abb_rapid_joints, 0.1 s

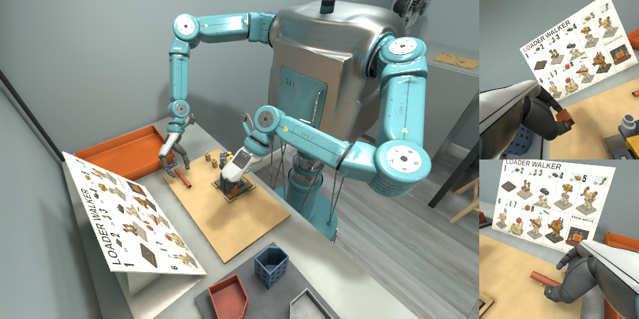R joints 104 32 -145 88 154 8 3, 560 -152 859, -7 53 -85, 100 3 -6, 25, tips 15 19 124, 15 75 125, 6 44 74. L joints 71 36 -77 116 33 -86 94, 503 102 951, 5 -20 -98, -97 -23 0, 10, tips 16 -29 124, 15 -63 125, 7 -45 63. Torso joints 324. Base. Camera 736 489 1465, -42 -61 -67, -80 60 -4
T_ROB_R: MoveAbsJ [103.8,31.8,-145.3,88.4,154.2,7.9,3.4], vmax, fine, tool0;
T_ROB_R: g_MoveTo 25.3;
T_ROB_R: Set_thumb [15.5,18.9,124.1];
T_ROB_R: Set_index [15.3,74.9,125.3];
T_ROB_R: Set_middle [6.1,43.5,74.0];
T_ROB_L: MoveAbsJ [71.2,36.0,-77.4,116.2,33.2,-85.7,93.6], vmax, fine, tool0;
T_ROB_L: g_MoveTo 10.0;
T_ROB_L: Set_thumb [15.6,-29.0,123.8];
T_ROB_L: Set_index [15.2,-63.0,125.3];
T_ROB_L: Set_middle [6.6,-44.9,62.7];
Set_torso [324.2];
Set_base [0.0,0.0,0.0];

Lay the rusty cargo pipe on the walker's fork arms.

T_ROB_R: MoveAbsJ [103.7,31.7,-145.3,88.3,154.1,7.9,3.4], vmax, fine, tool0;
T_ROB_R: g_MoveTo 25.4;
T_ROB_R: Set_thumb [15.7,19.6,124.0];
T_ROB_R: Set_index [16.0,74.9,125.3];
T_ROB_R: Set_middle [6.2,43.7,73.7];
T_ROB_L: MoveAbsJ [73.4,39.4,-76.6,117.3,41.2,-75.2,78.4], vmax, fine, tool0;
T_ROB_L: g_MoveTo 0.0;
T_ROB_L: Set_thumb [18.6,-61.9,109.3];
T_ROB_L: Set_index [22.5,-27.9,107.9];
T_ROB_L: Set_middle [6.6,-44.7,63.0];
Set_base [0.0,-0.1,0.0];
